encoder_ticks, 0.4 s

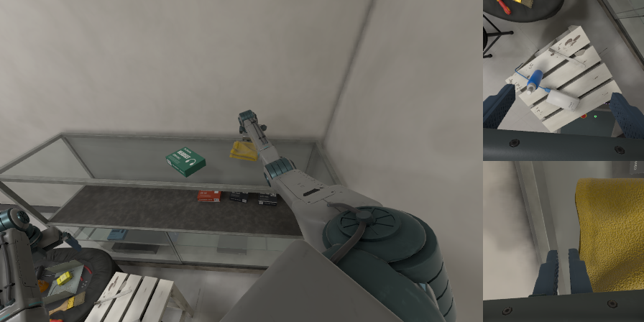R joints 53 32 44 5 -72 117, 763 -690 1076, 35 -41 -85, -55 64 -53, 12. L joints 44 0 63 0 -107 0, 724 239 991, 0 0 -100, 0 -100 0, 110. Torso joints 894. Camera 120 -60 1617, 58 -52 -62, -67 -75 0
2655,2415,2552,2100,1227,3384,12,2551,2048,2765,2048,830,2048,110,894

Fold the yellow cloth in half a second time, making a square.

2708,2365,2485,2024,1272,3408,12,2551,2048,2765,2047,829,2048,110,894
